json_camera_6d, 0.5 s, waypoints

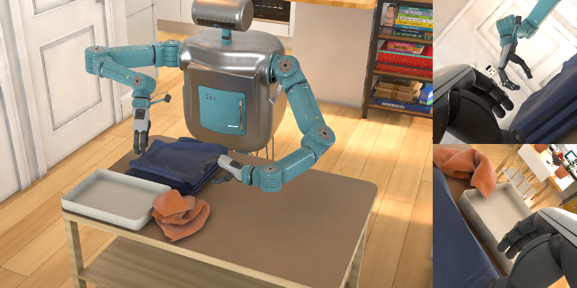R -252 12 1925, 0 88 48, -14 47 -87, 40, tips 15 20 124, 21 74 126, 4 75 125. L -21 104 1829, -68 44 59, 61 79 10, 30, tips 15 -24 124, 21 -69 125, 4 -69 126. Base. Camera 1829, 0 -88 -47
{"right": {"position": [-0.252, 0.012, 1.925], "rotation": [0.991, 0.064, -0.119, -0.135, 0.472, -0.871], "gripper": 0.040, "thumb": [0.015, 0.020, 0.124], "index": [0.021, 0.074, 0.126], "middle": [0.004, 0.075, 0.125]}, "left": {"position": [-0.021, 0.104, 1.829], "rotation": [0.421, -0.428, 0.800, 0.605, 0.789, 0.104], "gripper": 0.030, "thumb": [0.015, -0.024, 0.124], "index": [0.021, -0.069, 0.125], "middle": [0.004, -0.069, 0.126]}, "base": [0.000, 0.000, 0.000]}

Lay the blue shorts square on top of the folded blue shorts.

{"right": {"position": [-0.263, 0.028, 1.921], "rotation": [0.940, 0.160, -0.300, -0.340, 0.444, -0.829], "gripper": 0.040, "thumb": [0.015, 0.020, 0.124], "index": [0.021, 0.075, 0.126], "middle": [0.004, 0.075, 0.125]}, "left": {"position": [-0.021, 0.104, 1.829], "rotation": [0.421, -0.428, 0.800, 0.605, 0.789, 0.104], "gripper": 0.030, "thumb": [0.015, -0.024, 0.124], "index": [0.021, -0.069, 0.125], "middle": [0.004, -0.069, 0.126]}, "base": [0.000, 0.000, 0.000]}
